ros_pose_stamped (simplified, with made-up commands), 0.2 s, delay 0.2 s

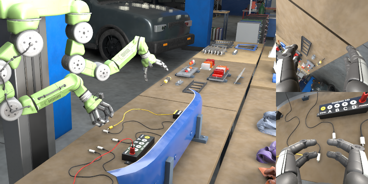R 345 31 80, 64 21 -74, 6 -97 -23, 23, tips 18 -20 131, 18 20 131, -18 19 131, -18 -19 131. L 351 664 178, 28 50 -82, -80 -35 -49, 126, tips 18 74 147, 18 -74 147, -18 -74 147, -18 74 147. Base. Camera 1043 -1250 705, -37 88 -31, 92 40 2
right_pose: {position: {x: 0.3450, y: 0.0312, z: 0.0801}, orientation: {x: -0.933, y: 0.013, z: -0.339, w: 0.117}}
right_gripper: {position: 0.0235}
right_thumb: {thumb_x: 0.0185, thumb_y: -0.0197, thumb_z: 0.1309}
right_index: {index_x: 0.0184, index_y: 0.0198, index_z: 0.1308}
right_middle: {middle_x: -0.0184, middle_y: 0.0194, middle_z: 0.1306}
right_ring: {ring_x: -0.0184, ring_y: -0.0194, ring_z: 0.1306}
left_pose: {position: {x: 0.3506, y: 0.6637, z: 0.1777}, orientation: {x: -0.822, y: 0.484, z: 0.004, w: 0.300}}
left_gripper: {position: 0.1261}
left_thumb: {thumb_x: 0.0184, thumb_y: 0.0740, thumb_z: 0.1466}
left_index: {index_x: 0.0184, index_y: -0.0741, index_z: 0.1465}
left_middle: {middle_x: -0.0184, middle_y: -0.0741, middle_z: 0.1465}
left_ring: {ring_x: -0.0184, ring_y: 0.0741, ring_z: 0.1465}
base: {forward: 0.0000, left: 0.0000, turn_left: 0.000}

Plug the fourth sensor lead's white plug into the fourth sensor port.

right_pose: {position: {x: 0.3351, y: 0.0390, z: 0.0528}, orientation: {x: -0.972, y: 0.030, z: -0.171, w: 0.158}}
right_gripper: {position: 0.0233}
right_thumb: {thumb_x: 0.0185, thumb_y: -0.0193, thumb_z: 0.1301}
right_index: {index_x: 0.0184, index_y: 0.0193, index_z: 0.1311}
right_middle: {middle_x: -0.0184, middle_y: 0.0192, middle_z: 0.1310}
right_ring: {ring_x: -0.0184, ring_y: -0.0192, ring_z: 0.1310}
left_pose: {position: {x: 0.3506, y: 0.6637, z: 0.1776}, orientation: {x: -0.822, y: 0.484, z: 0.004, w: 0.300}}
